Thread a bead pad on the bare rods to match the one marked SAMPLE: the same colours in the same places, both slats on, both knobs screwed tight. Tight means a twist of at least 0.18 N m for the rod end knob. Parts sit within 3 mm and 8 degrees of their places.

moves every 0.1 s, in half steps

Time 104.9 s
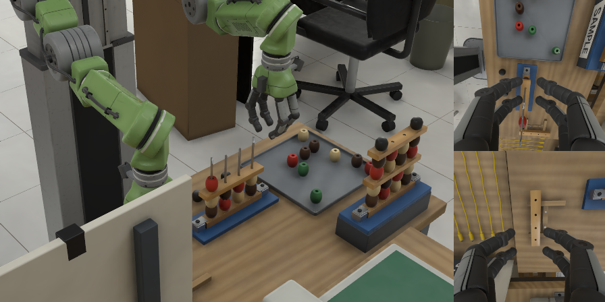C534 R470719500500600500573500568045t518470647i518531646m482531646r482469646e428654565 L530704580500600499573500432022t518519647i518481647m482481647r482519647e491659645

L577546568502494500500
R500498502 L576548566502494498500
L574548566500494498500
L574548566500494498500
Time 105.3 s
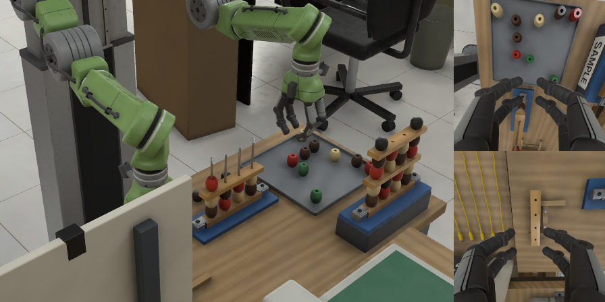C534 R471719501500600500573500568045t518470647i518531646m482531646r482469646e428654565 L546714594499600500576501435022t518519647i518481647m482481647r482519647e494664649

L577548568500494498500
L577548568
L574548564501496496500
L569550561501494496500
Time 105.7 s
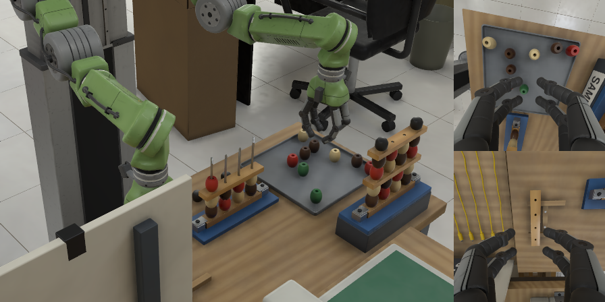C534 R471719501500600500573500568045t518470647i518531646m482531646r482469646e428654565 L563725608499600500578501438022t518519647i518481647m482481647r482519647e500666652

L555550549
L536550534500498498500
L519544517
L507532505
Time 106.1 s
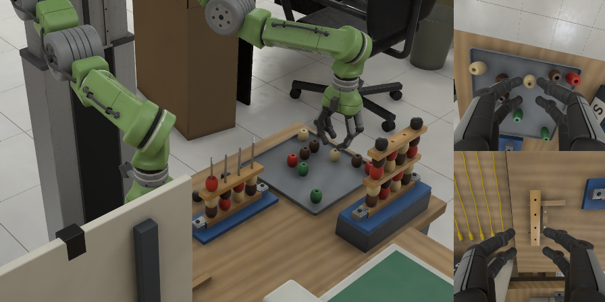C534 R471719501500600500573500568045t518470647i518531646m482531646r482469646e428654565 L572736616499600500580501439022t518519647i518481647m482481647r482519647e504668652

L498518502
L498504500
hold
hold
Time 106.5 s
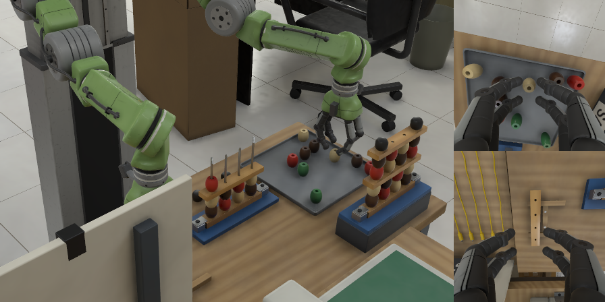C534 R471719501500600500573500568045t518470647i518531646m482531646r482469646e428654565 L572738616500600500580500439022t518519647i518481647m482481647r482519647e504668652

hold
hold
L498498498
hold
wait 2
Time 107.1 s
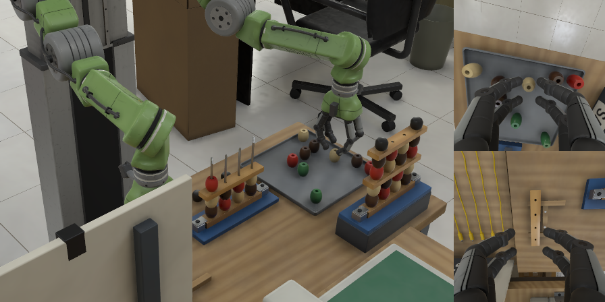C534 R471719501500600500573500568045t518470647i518531646m482531646r482469646e428654565 L572738615500600500580500439022t518519647i518481647m482481647r482519647e504668652

L496514501t500495500i500505500m500505500r500495500
L496530499
L498532498t500495500i500505500m500505500r500495500
L498524500t500495500i500505500m500505500r500494500
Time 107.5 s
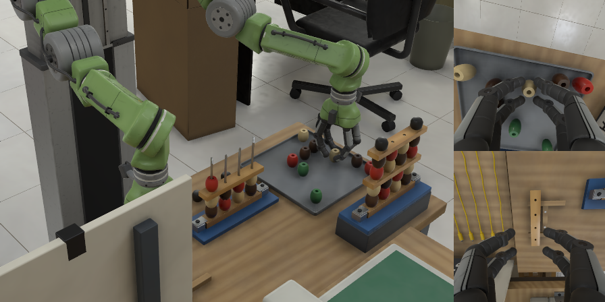C534 R471719501500600500573500568045t518470647i518531646m482531646r482469646e428654565 L572744615500600500580500439011t518513647i518486647m482486647r482514647e505669652

L498512500t500495500i500505500m500505500
Lt500497499i500505498m500505498r500495498
Lt500497499i500505498m500505498r500495498
L498498502t500497499i500505498
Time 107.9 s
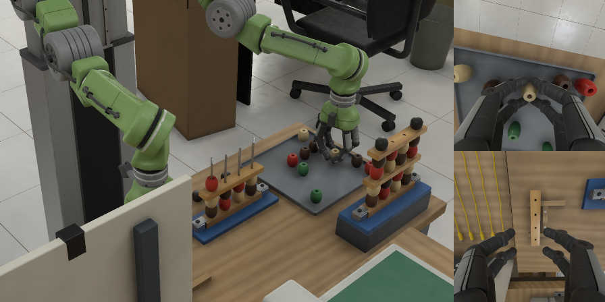C534 R471719501500600500573500568045t518470647i518531646m482531646r482469646e428654565 L571745615500600500580500439003t518510646i518490646m482491645r482509646e505669652

Li500504499
Lm500502500
L498486500
L498472500
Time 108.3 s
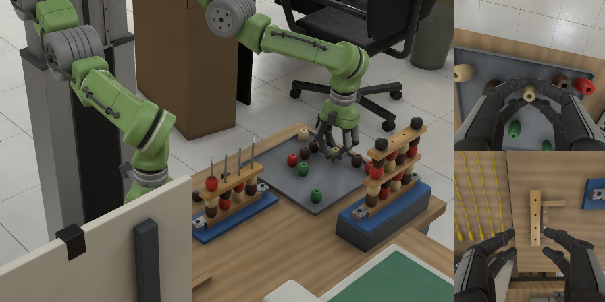C534 R471719501500600500573500568045t518470647i518531646m482531646r482469646e428654565 L572743615500600500580500439000t519508646i518492645m482492646r482508646e504669652

L495448497r500498500
L486428490
L465424474500502500500
L443432455500504502500
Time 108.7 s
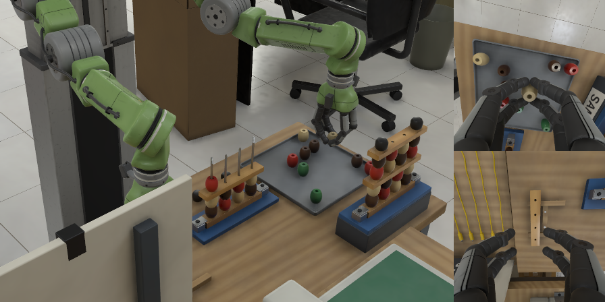C534 R471719501500600500573500568045t518470647i518531646m482531646r482469646e428654565 L567729611501600500579499439000t519508646i518492645m482492646r482508646e501668652

L432442445500506502500i500501500m500501500
L427448440500506502500r500499499
L424448438500506502500t500500501m500501500
L425448440500506502500i500501500m500499500r500501500
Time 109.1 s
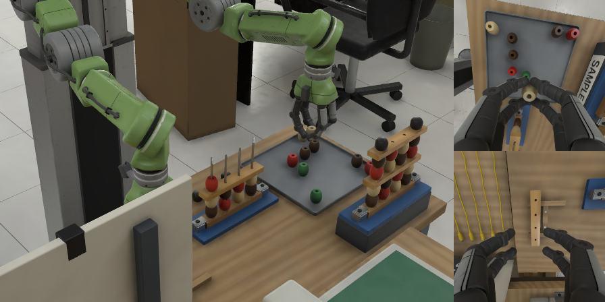C534 R471719501500600500573500568045t518470647i518531646m482531646r482469646e428654565 L551718598501600500576499435000t519508646i518492646m482492646r482508646e495665651

L427450442500506502500i500500501e487488482
L427450440500506502500
L427450440500506502500t500501499
L425448440498506502500i500500499
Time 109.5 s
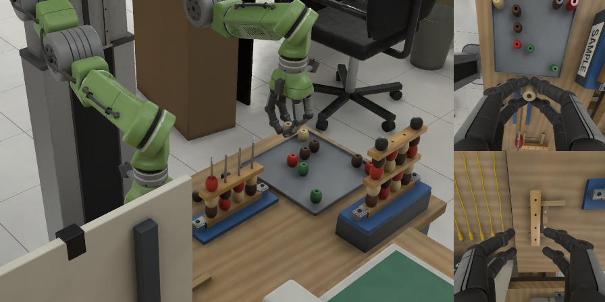C534 R471719501500600500573500568045t518470647i518531646m482531646r482469646e428654565 L536707585501600500573499432001t519509646i518491647m482491646r482509646e492662647

L425448440498506502500
L425450440500506502500
L424454438500506502500t500498500i500502499m500503499r500497499
L424460438i500503499
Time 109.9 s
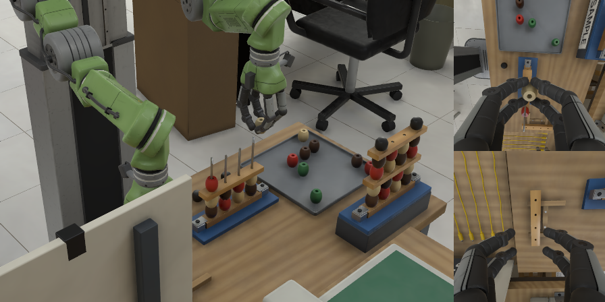C534 R471719501500600500573500568045t518470647i518531646m482531646r482469646e428654565 L520697572501600500571500429001t519508646i518491646m482492646r482508646e489656641

L425474440500504502500m500503499
L429486443500506502500
L441500453i500501500m500501500r500499500
L455510465
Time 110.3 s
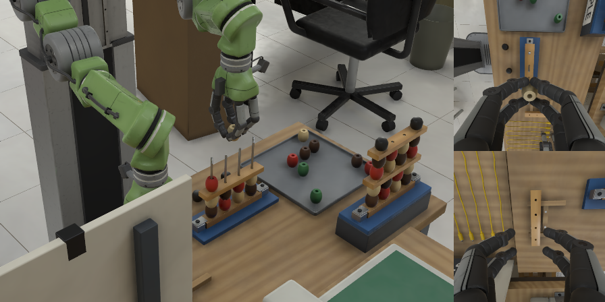C534 R470719500500600500573500568045t518470647i518531646m482531646r482469646e428654565 L506695560501600501569501427000t519508646i518492646m482492646r482508646e487651633

L472516480t499500500
L488514492498502500500i500501500m500500501r500500499
L496508501t500501500i500499500r500501500
hold
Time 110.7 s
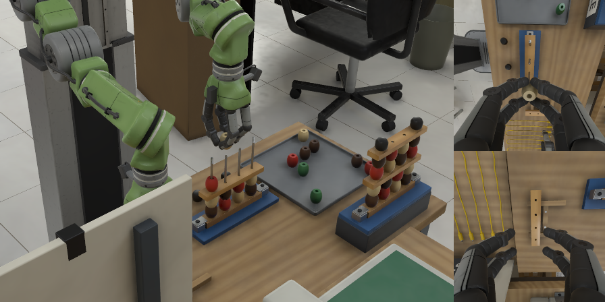C534 R470719500500600500573500568045t518470647i518531646m482531646r482469646e428655565 L503698558500600501568500427001t518509646i518492646m482492647r482508646e486652631

L501498504498500500500m500500499
hold
L501500504
L501504504
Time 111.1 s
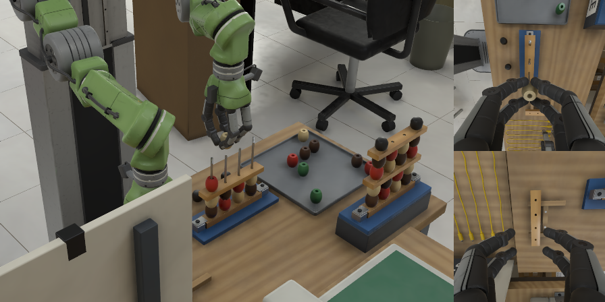C534 R470719500500600500573500568045t518470647i518531646m482531646r482469646e428655565 L504698558500600500568500427002t519509646i518491646m482492646r482509646e486653632

L501508506t500499500i500501500r500499500
L501514506i500502500m500501500r500498500
L499522504
L498524502r500499500
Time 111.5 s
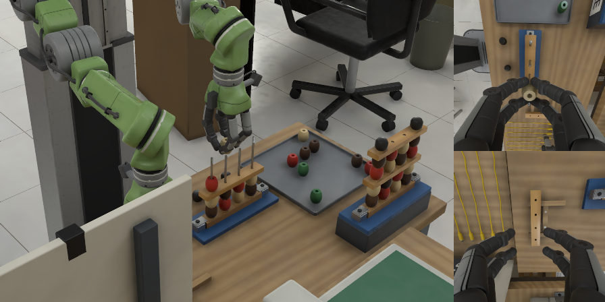C534 R470719500500600500573500568045t518470647i518531646m482531646r482469646e428655565 L504702559500600500568500427001t519509646i518492646m482492646r482508646e486654632

L498524502i500501500
L500530502m500500499
L500538502i500500499m500499500r500501500
L500554502
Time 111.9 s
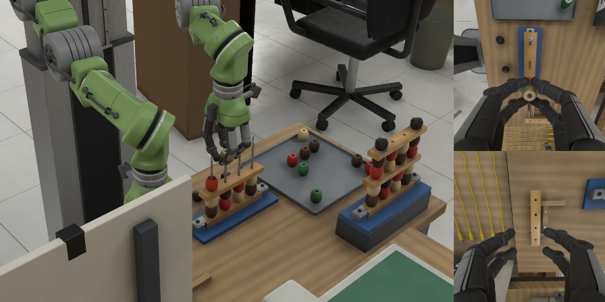C534 R470719500500600500573500568045t518470647i518531646m482531646r482469646e428655565 L504710558500600500568500427001t519509646i518492646m482491646r482508646e485657633

L499566504
L499556504
L500536502
L500516502t500501500
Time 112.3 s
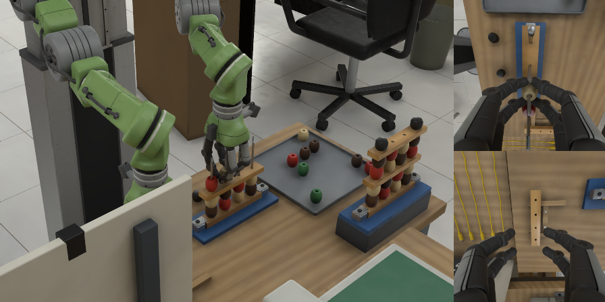C534 R470719500500600500573500568045t518470647i518531646m482531646r482469646e428655565 L504720558500600500568500427001t519508646i518491646m482491646r482509646e485661633

hold
L499500504
hold
Lt500499500i500501500m500501500r500498500
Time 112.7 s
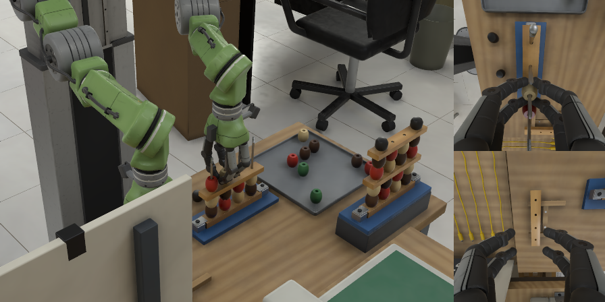C534 R470719500500600500573500568045t518470647i518531646m482531646r482469646e428655565 L504721559500600500568500427002t519509646i518491646m482491646r482509646e485661634

Li500502500m500502499r500498499
hold
L501498504i500501500m500501500
hold
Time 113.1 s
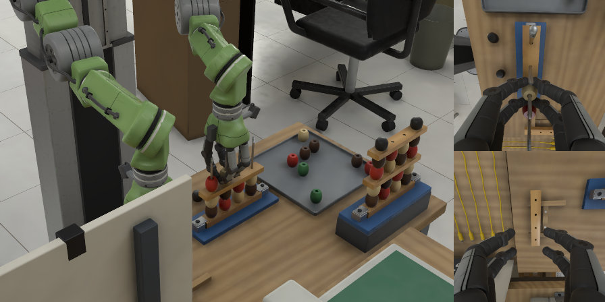C534 R470719500500600500573500568045t518470647i518531646m482531646r482469646e428655565 L504720559500600500568500427001t519509647i518492646m482492646r482508646e485661634

Lr500499500
Lr500500501
Li500499500
Lt500501500m500499500r500501500
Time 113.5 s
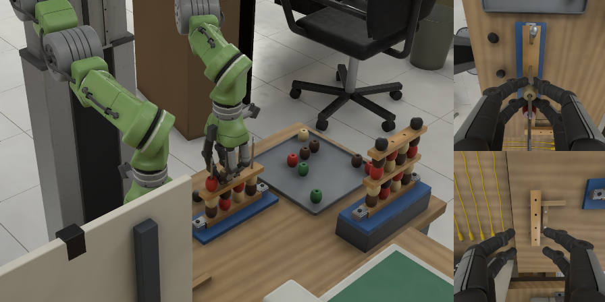C534 R470719500500600500573500568045t518470647i518531646m482531646r482469646e428655565 L504720559500600500568500427001t519509647i518491646m482492646r482509647e485661634

Lt500505500i500495500m500495500r500505499
L500498502t500509500i500491501m500491501r500509500
Lt500509500i500491500m500490500r500509500
Lm500493500
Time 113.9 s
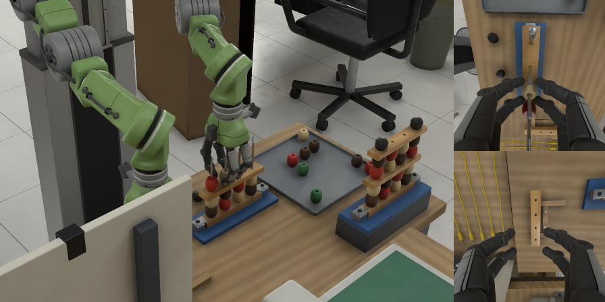C534 R470719500500600500573500568045t518470647i518531646m482531646r482469646e428655565 L504720559500600500568500427019t519518647i518483646m482483646r482517647e485661634

Lt500502500i500497500
hold
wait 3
L498490502
L498478502
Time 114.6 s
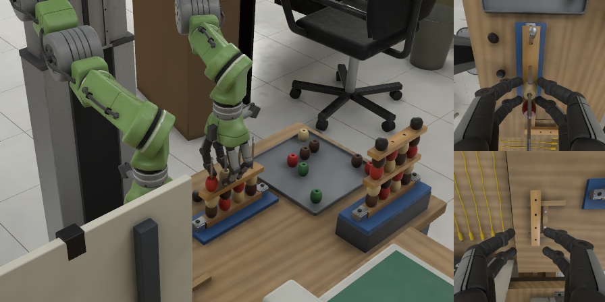C534 R470719500500600500573500568045t518470647i518531646m482531646r482469646e428655565 L504720559500600500568500427022t519519647i518481647m482481646r482519646e485661634

L500458502e501492496
L501434504e503486493
L506422513
L521420527
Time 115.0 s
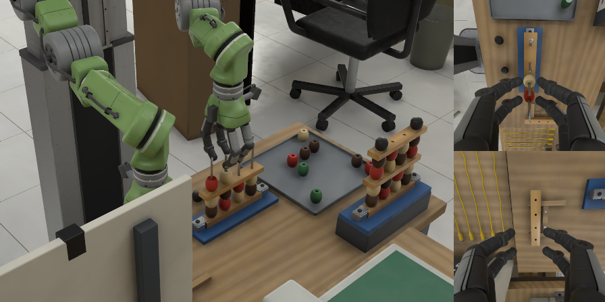C534 R470719500500600500573500568045t518470647i518531646m482531646r482469646e428654565 L504707559501600499568499427022t519519647i518481647m482481646r482519646e485658634

L539440548500498502500
L557468569
L567492582502498500500
L570502585502496500500
